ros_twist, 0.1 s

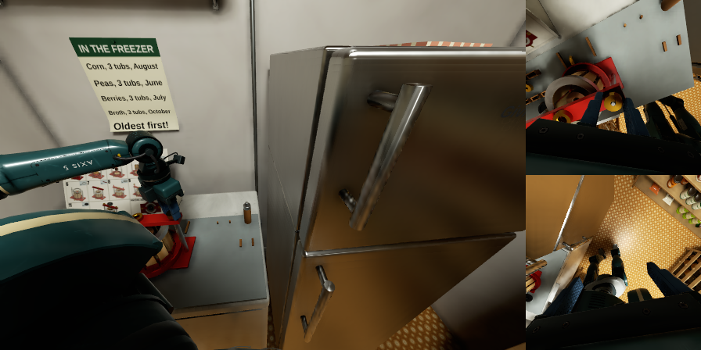R 282 -176 516, 0 1 -100, -9 -100 0, 110. L 256 475 212, 0 0 -100, 5 -100 0, 36. Base. Head 34 34. Camera 103 50 585, 69 47 -55, 56 -83 0

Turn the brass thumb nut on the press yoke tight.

right_twist: {linear: {x: 0.000, y: 0.000, z: 0.000}, angular: {x: 0.00, y: 0.00, z: 0.00}}
right_gripper: {position: 0.110}
left_twist: {linear: {x: 0.000, y: 0.000, z: 0.000}, angular: {x: -0.01, y: 0.01, z: 2.14}}
left_gripper: {position: 0.036}
cmd_vel: {linear: {x: 0.000, y: 0.000}, angular: {z: 0.00}}
head: {pan: 0.00, tilt: 0.00}
